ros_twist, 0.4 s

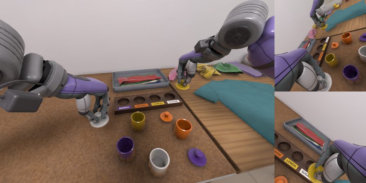R 540 -262 152, 3 0 -100, 100 4 3, 8, tips 15 34 124, 22 57 126, 4 57 126, -12 51 122. L 439 42 137, 2 -2 -100, -65 76 -3, 7, tips 15 -33 124, 21 -53 126, 4 -57 126, -12 -50 122. Base. Head -11 35. Camera 213 -17 367, 80 -16 -58, -20 -98 0

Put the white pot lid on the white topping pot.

right_twist: {linear: {x: 0.000, y: 0.000, z: 0.000}, angular: {x: 0.00, y: 0.00, z: 0.00}}
right_gripper: {position: 0.000}
right_thumb: {thumb_x: 0.000, thumb_y: 0.000, thumb_z: 0.000}
right_index: {index_x: 0.000, index_y: 0.000, index_z: 0.000}
right_middle: {middle_x: 0.000, middle_y: 0.000, middle_z: 0.000}
right_ring: {ring_x: 0.000, ring_y: 0.000, ring_z: 0.000}
left_twist: {linear: {x: 0.000, y: 0.000, z: 0.000}, angular: {x: 0.00, y: 0.00, z: 0.00}}
left_gripper: {position: 0.000}
left_thumb: {thumb_x: 0.000, thumb_y: 0.000, thumb_z: 0.000}
left_index: {index_x: 0.000, index_y: 0.000, index_z: 0.000}
left_middle: {middle_x: 0.000, middle_y: 0.000, middle_z: 0.000}
left_ring: {ring_x: 0.000, ring_y: 0.000, ring_z: 0.000}
cmd_vel: {linear: {x: -0.104, y: -0.160}, angular: {z: 0.005}}
head: {pan: 0.00, tilt: 0.00}
